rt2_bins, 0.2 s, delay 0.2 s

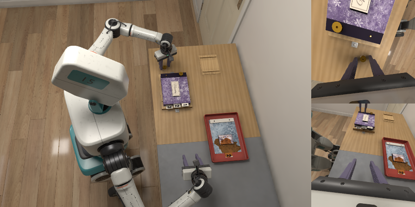R 397 -301 908, 19 64 -74, 96 -29 0, 54. L 514 308 821, 0 0 -100, -100 -9 0, 44. Base. Camera 108 -504 2193, 17 39 -91, 93 -37 1

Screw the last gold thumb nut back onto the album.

0 128 128 128 128 128 128 148 128 128 128 128 128 128 167 128 128 128
